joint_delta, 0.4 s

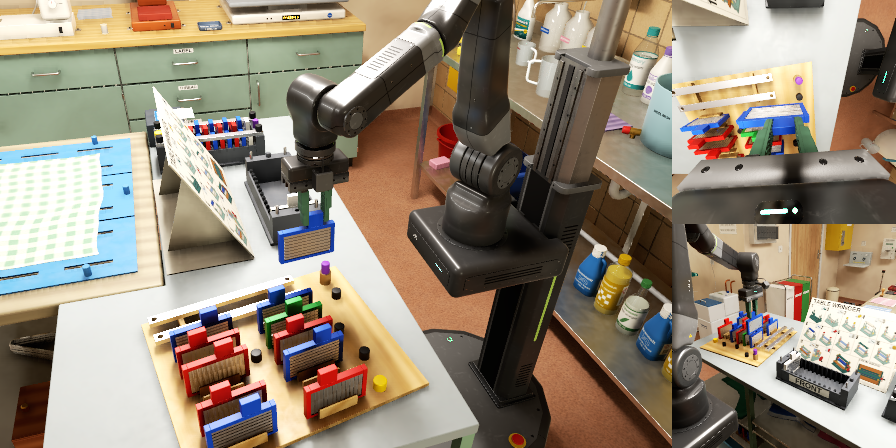R joints -22 22 91 0 66 107, 483 105 1052, 0 1 -100, -100 -9 0, 29. Torso joints 467. Base. Camera 730 931 1630, -27 -78 -57, -95 31 3

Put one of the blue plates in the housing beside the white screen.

R655465548495489369471 B500500500
